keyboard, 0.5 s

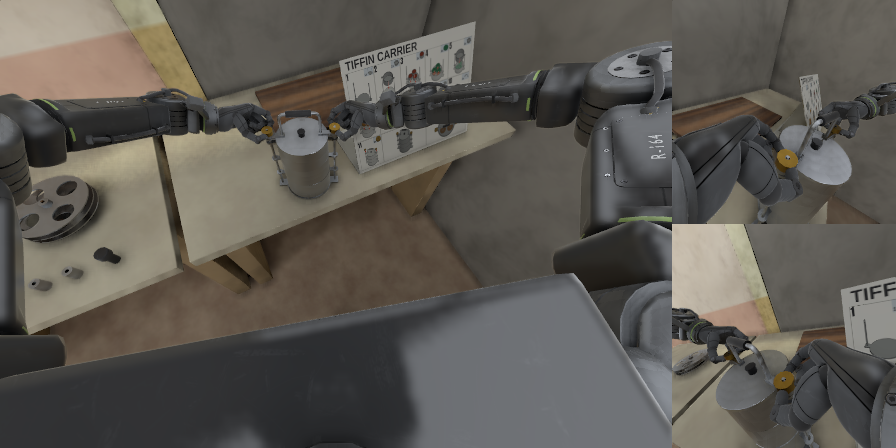R -9 425 464, -76 54 -35, -42 0 91, 9, tips 12 24 89, 15 55 92, 5 37 55, -8 34 50, -18 33 45. L -156 425 457, 79 54 -29, -35 0 -94, 11, tips 16 -22 93, 15 -53 91, 5 -37 56, -8 -34 51, -18 -33 46. Base. Camera 618, 0 89 45, 100 0 0

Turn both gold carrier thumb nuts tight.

R> w2 e10 x9 thumb 1 -1 0 index 0 0 -2 middle 0 1 -2 ring 0 1 -2 little 0 1 -2 L> a1 e10 x11 thumb 0 -1 -1 index 0 0 1 middle 0 -1 -2 ring 0 0 -2 little -1 -1 -2
